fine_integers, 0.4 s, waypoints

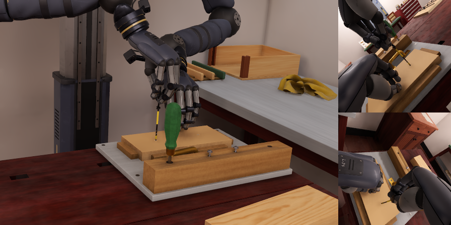R 452 -38 115, -1 1 -100, 78 62 0, 0, tips 12 45 122, 21 49 124, 5 52 125, -13 59 121, -28 49 109. L 431 9 37, 36 -13 -92, -87 32 -38, 1, tips 15 -40 124, 21 -56 125, 4 -56 125, -13 -56 121, -28 -58 109. Base. Camera 1334 -537 391, -82 49 -29, 49 87 7
45170,-3809,11531,-13589,-28183,-71,0,1232,4538,12171,2074,4851,12410,458,5178,12455,-1265,5874,12135,-2784,4938,10914,43096,895,3740,-16502,23592,-4673,113,1505,-3952,12398,2140,-5577,12499,392,-5552,12543,-1275,-5600,12135,-2764,-5827,10905,0,0,0

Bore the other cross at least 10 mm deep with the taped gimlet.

46622,-3746,11692,-23871,-20454,-17,7,2075,7798,10130,1887,2979,11404,492,4158,11901,-1207,5409,11961,-2776,4935,10914,43012,1029,2979,-16542,23640,-4529,1589,1566,-2455,12701,2098,-5568,12505,396,-5568,12469,-1276,-5596,12138,-2759,-5825,10906,1,0,3
